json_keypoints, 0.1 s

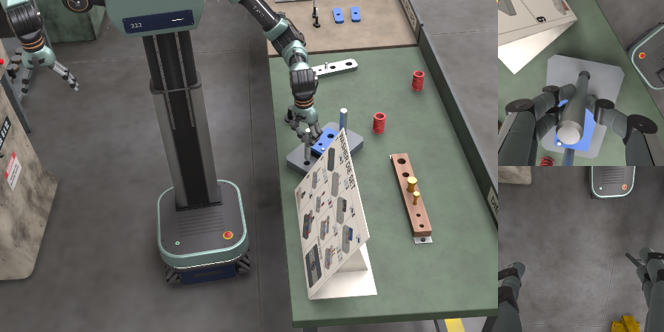R 399 -332 1360, 0 0 -100, 0 100 0, 126, tips 0 -75 146, 12 74 147, -12 74 147. L 460 426 1065, 5 5 -100, -71 -70 -6, 8, tips 0 12 144, 12 -13 146, -12 -13 146. Base. Camera 1863 133 2358, -71 5 -70, 14 99 -7
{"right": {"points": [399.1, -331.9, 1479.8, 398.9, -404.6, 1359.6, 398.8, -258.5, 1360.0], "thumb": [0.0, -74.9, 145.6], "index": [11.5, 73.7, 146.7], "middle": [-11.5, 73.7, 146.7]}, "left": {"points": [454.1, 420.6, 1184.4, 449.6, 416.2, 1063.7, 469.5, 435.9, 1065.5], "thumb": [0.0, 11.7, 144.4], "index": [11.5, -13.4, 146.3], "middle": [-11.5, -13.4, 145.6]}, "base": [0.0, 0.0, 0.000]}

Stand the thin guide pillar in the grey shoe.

{"right": {"points": [397.8, -331.7, 1480.3, 397.6, -404.4, 1360.1, 397.5, -258.3, 1360.5], "index": [11.5, 73.6, 146.8], "middle": [-11.5, 73.6, 146.8]}, "left": {"points": [453.2, 420.8, 1181.3, 452.0, 419.6, 1060.9, 466.2, 433.7, 1062.2], "thumb": [0.0, -17.4, 127.4], "index": [11.5, 13.5, 132.4], "middle": [-11.5, 10.4, 132.8]}, "base": [-0.1, -0.1, 0.000]}
